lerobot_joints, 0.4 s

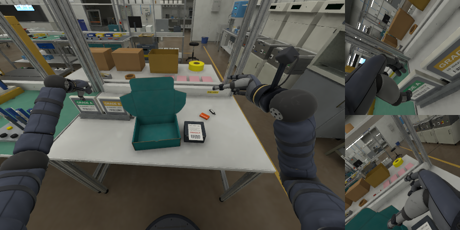R joints 36 38 -6 139 29 -90 108, 527 -216 388, 68 66 -32, 69 -72 0, 72, tips 15 -12 123, 15 105 124, 6 44 75, -10 40 66, -21 38 60. L joints 56 38 -19 65 30 -61 -10, 739 485 212, 27 31 -91, -96 8 -26, 44, tips 15 -18 124, 24 -76 125, 6 -76 125, -10 -40 66, -21 -39 59. Torso joints 696. Base. Camera 133 -4 593, 73 -3 -68, -5 -100 0
{"right_j1.pos": 36.5, "right_j2.pos": 37.5, "right_j3.pos": -5.6, "right_j4.pos": 139.4, "right_j5.pos": 29.0, "right_j6.pos": -89.5, "right_j7.pos": 108.1, "right_grip.pos": 75, "right_thumb_x.pos": 15.1, "right_thumb_y.pos": -12.3, "right_thumb_z.pos": 123.0, "right_index_x.pos": 15.2, "right_index_y.pos": 105.4, "right_index_z.pos": 123.7, "right_middle_x.pos": 6.0, "right_middle_y.pos": 43.6, "right_middle_z.pos": 74.6, "right_ring_x.pos": -10.0, "right_ring_y.pos": 40.0, "right_ring_z.pos": 65.9, "right_little_x.pos": -21.1, "right_little_y.pos": 38.5, "right_little_z.pos": 60.4, "left_j1.pos": 56.3, "left_j2.pos": 38.4, "left_j3.pos": -18.8, "left_j4.pos": 65.3, "left_j5.pos": 30.0, "left_j6.pos": -61.4, "left_j7.pos": -10.4, "left_grip.pos": 45, "left_thumb_x.pos": 15.1, "left_thumb_y.pos": -17.7, "left_thumb_z.pos": 123.9, "left_index_x.pos": 23.8, "left_index_y.pos": -76.2, "left_index_z.pos": 125.3, "left_middle_x.pos": 6.0, "left_middle_y.pos": -76.2, "left_middle_z.pos": 124.9, "left_ring_x.pos": -9.9, "left_ring_y.pos": -40.1, "left_ring_z.pos": 66.3, "left_little_x.pos": -21.4, "left_little_y.pos": -39.5, "left_little_z.pos": 59.3, "t1.pos": 696.5, "forward.pos": 0.0, "left.pos": 0.0, "turn_left.pos": 0.0}

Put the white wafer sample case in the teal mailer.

{"right_j1.pos": 36.5, "right_j2.pos": 37.5, "right_j3.pos": -5.6, "right_j4.pos": 139.5, "right_j5.pos": 29.1, "right_j6.pos": -89.6, "right_j7.pos": 108.1, "right_grip.pos": 75, "right_thumb_x.pos": 14.9, "right_thumb_y.pos": -12.0, "right_thumb_z.pos": 123.1, "right_index_x.pos": 15.5, "right_index_y.pos": 105.7, "right_index_z.pos": 124.2, "right_middle_x.pos": 6.2, "right_middle_y.pos": 43.1, "right_middle_z.pos": 74.5, "right_ring_x.pos": -10.1, "right_ring_y.pos": 40.0, "right_ring_z.pos": 66.7, "right_little_x.pos": -20.8, "right_little_y.pos": 38.5, "right_little_z.pos": 60.2, "left_j1.pos": 63.2, "left_j2.pos": 35.7, "left_j3.pos": -25.1, "left_j4.pos": 49.6, "left_j5.pos": 27.0, "left_j6.pos": -48.7, "left_j7.pos": -25.8, "left_grip.pos": 45, "left_thumb_x.pos": 15.2, "left_thumb_y.pos": -17.4, "left_thumb_z.pos": 123.9, "left_index_x.pos": 23.8, "left_index_y.pos": -75.8, "left_index_z.pos": 125.2, "left_middle_x.pos": 6.0, "left_middle_y.pos": -76.2, "left_middle_z.pos": 124.8, "left_ring_x.pos": -10.0, "left_ring_y.pos": -40.9, "left_ring_z.pos": 65.9, "left_little_x.pos": -21.1, "left_little_y.pos": -39.5, "left_little_z.pos": 59.3, "t1.pos": 696.5, "forward.pos": 0.1, "left.pos": 0.0, "turn_left.pos": 0.0}
